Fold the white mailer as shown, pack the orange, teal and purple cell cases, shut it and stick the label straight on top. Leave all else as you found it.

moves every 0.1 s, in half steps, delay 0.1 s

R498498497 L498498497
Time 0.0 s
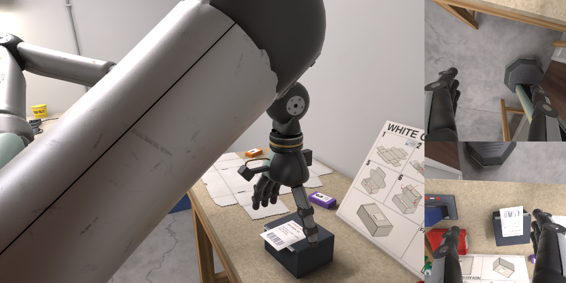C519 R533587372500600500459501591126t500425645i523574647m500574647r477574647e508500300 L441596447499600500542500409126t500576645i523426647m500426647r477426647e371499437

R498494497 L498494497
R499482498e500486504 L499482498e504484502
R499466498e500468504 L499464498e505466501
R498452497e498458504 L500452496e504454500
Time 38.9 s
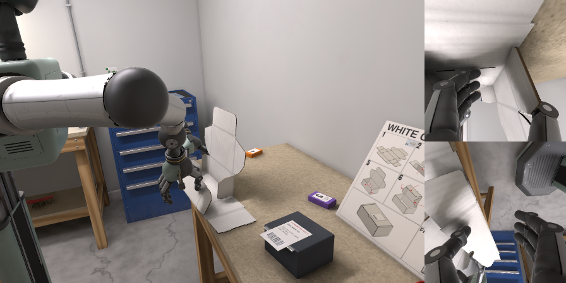C519 R470615450498593536404508473080t500445644i523543646m500543647r477543646e469522355 L484618510546564439587482547056t500538645i523465647m500465647r477465647e383558582

R517506407515510498500t500501501
R509508409520514495500t500504501 Lr500499500
R506508411524516493500t500505501 Lr500501500
R506508415524516493500t500506501 Li500495502
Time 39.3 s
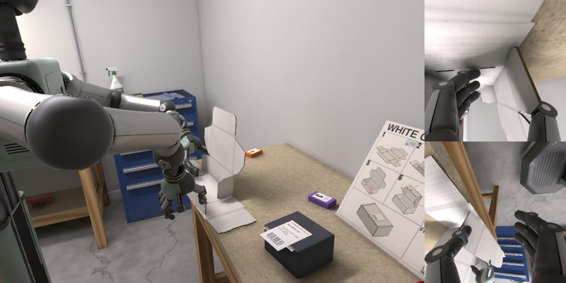C519 R473616431505587548402515484077t500448645i523543646m500543647r477543646e449527329 L484618510546564439587482547055t500537645i523465646m500464647r477464647e382558582

R503506445516510495500t500506500 Li500494502
R502502483t500505500 Lt500496499
Rt500504500 Li500493503
hold
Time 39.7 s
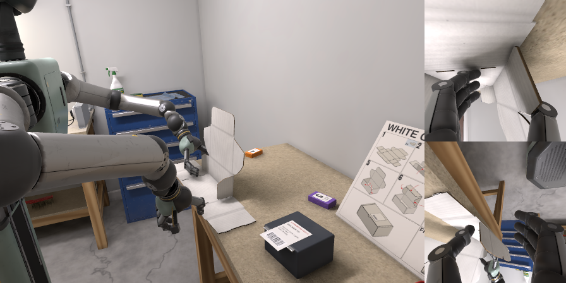C519 R473617424509584554402518489071t500454645i523543646m500543647r477543646e439529321 L484619510547564439587481546055t500537645i523465646m500464647r477464647e382558582

Li500493503
hold
R519496501t500502500i500497500m500497500r500497500
R559492498t500506500i500493500m500493500r500493500 Li500492503
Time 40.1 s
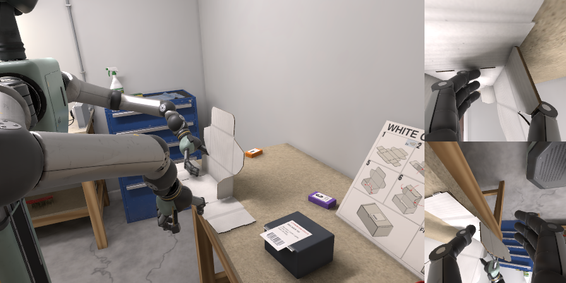C519 R474616424509584554402518489069t500455645i523542646m500542647r477542646e439529321 L484619510546564439587481546055t500537645i523466646m500464647r477464647e383558582

R589488506499500498500t500509500i500490500m500490500r500490500e541488527
R596490520494500497500t500511500i500489500m500489500r500488500e560482546 L494536501505500497500t500497500
R594494533489500493500t500512500i500489500m500489500r500489500e569482562
R591496544484500489500t500507500i500495500m500495500r500495500 Li500491504
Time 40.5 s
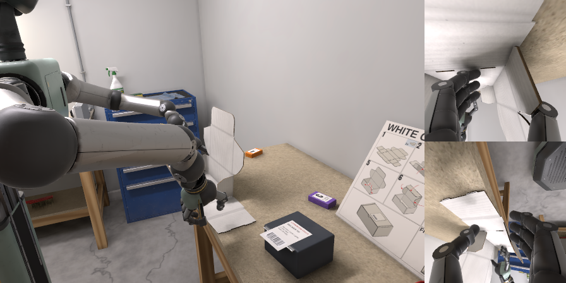C519 R494615427511585551403520488048t500465645i523531647m500531647r477530646e451525331 L484619510546565440587481546055t500537645i523465646m500464647r477464647e383558582

R589496550483500487500t500505500i500496500m500496500r500496500
R587498549482500490500t500503499r500499500
R589498550482500490500t500511497i500494499m500494499r500494499 Lt500498499
R589498550483500487500t500503500i500499500m500499500r500499500e555484593 Li500490503
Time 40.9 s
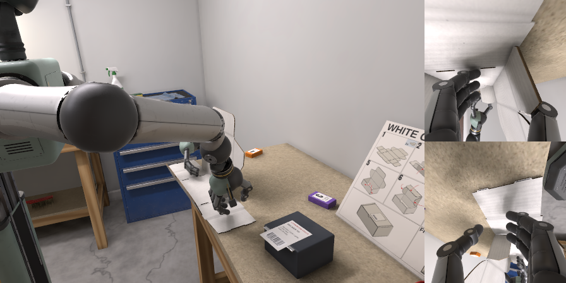C519 R514614437518590540405526485037t500471644i523527646m500526647r477526646e465523349 L484618510546565439587481546055t500537645i523466646m500464647r477464647e383558582

R579504544486500488500t500507498i500497499m500496499r500497499e544488588
R560514535488500491500t500498501i500501500m500502500r500502500
R537526520492500495500r500502501 Lt500497500i500489503
R518536508i500502501r500502501
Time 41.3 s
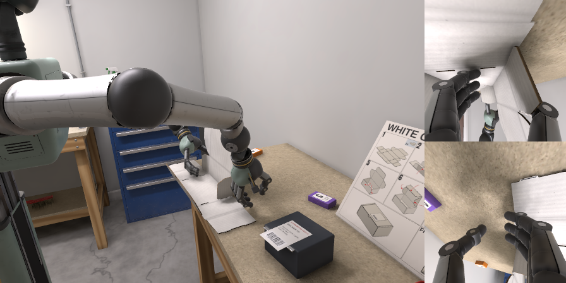C519 R527617445523592532406530482034t500474644i523525646m500525646r477526646e473522364 L484618510546565439587482546055t500537645i523465646m500464647r477464647e383558582

R502536499499500498500
R486520492
R477504488499502498500t500499500 Li500489503
R472504484500506500500 Li500488503
